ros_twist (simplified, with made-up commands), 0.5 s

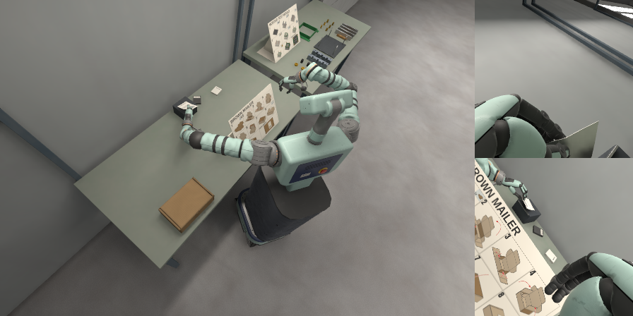R 446 -77 1123, 1 -3 -100, 73 68 -1, 28, tips 12 19 104, 17 59 105, 4 60 105. L 618 446 898, 84 -21 -50, -49 13 -86, 0, tips 13 -35 104, 18 -45 104, 4 -45 105. Base. Camera -360 586 2045, 43 -24 -87, -31 -94 11

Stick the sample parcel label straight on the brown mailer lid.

right_twist: {linear: {x: 0.000, y: 0.000, z: 0.000}, angular: {x: 0.00, y: 0.00, z: 0.00}}
right_gripper: {position: 0.028}
right_thumb: {thumb_x: 0.000, thumb_y: 0.000, thumb_z: 0.000}
right_index: {index_x: 0.000, index_y: 0.000, index_z: 0.000}
right_middle: {middle_x: 0.000, middle_y: 0.000, middle_z: 0.000}
left_twist: {linear: {x: -0.028, y: 0.007, z: 0.155}, angular: {x: 0.00, y: 0.00, z: 0.00}}
left_gripper: {position: 0.000}
left_thumb: {thumb_x: 0.000, thumb_y: 0.000, thumb_z: 0.000}
left_index: {index_x: 0.001, index_y: 0.002, index_z: 0.001}
left_middle: {middle_x: 0.000, middle_y: -0.002, middle_z: 0.002}
cmd_vel: {linear: {x: 0.000, y: 0.000}, angular: {z: 0.000}}
